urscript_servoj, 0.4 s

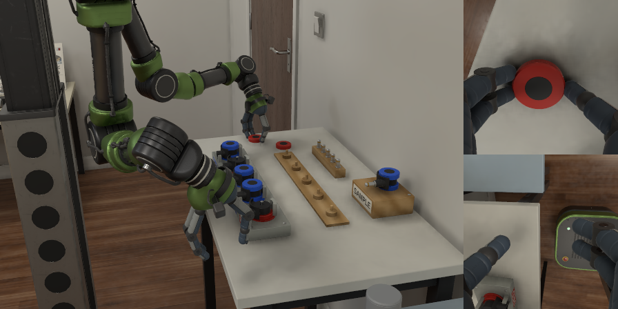R joints 74 -19 131 48 -98 114, 248 -450 973, 14 1 -99, -99 -9 -14, 62, tips 0 -40 146, 12 39 147, -12 39 146. L joints 29 13 80 40 -95 89, 521 381 856, 0 1 -100, 42 -91 0, 45, tips 0 31 145, 12 -32 146, -12 -32 146. Torso joints 712. Base. Camera 107 -1292 1510, 18 91 -39, 98 -20 -3
servoj([1.3002, -0.3232, 2.2923, 0.8296, -1.7058, 1.9844]) # right
rq_move(130) # right
set_thumb([0.000, -0.040, 0.146]) # right
set_index([0.012, 0.039, 0.147]) # right
set_middle([-0.012, 0.039, 0.146]) # right
servoj([0.4995, 0.2284, 1.4021, 0.6955, -1.6507, 1.5586]) # left
rq_move(163) # left
set_thumb([0.000, 0.031, 0.145]) # left
set_index([0.012, -0.032, 0.146]) # left
set_middle([-0.012, -0.032, 0.146]) # left
set_torso([0.712])
set_base([0.000, 0.000, 0.0000])

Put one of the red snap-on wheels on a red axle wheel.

servoj([1.3026, -0.3228, 2.2920, 0.8309, -1.7073, 1.9832]) # right
rq_move(129) # right
set_index([0.012, 0.040, 0.147]) # right
servoj([0.4627, 0.1811, 1.5773, 0.7067, -1.7566, 1.6353]) # left
rq_move(194) # left
set_thumb([0.000, 0.026, 0.144]) # left
set_index([0.012, -0.027, 0.145]) # left
set_middle([-0.012, -0.025, 0.145]) # left
set_base([0.000, 0.000, 0.0001])
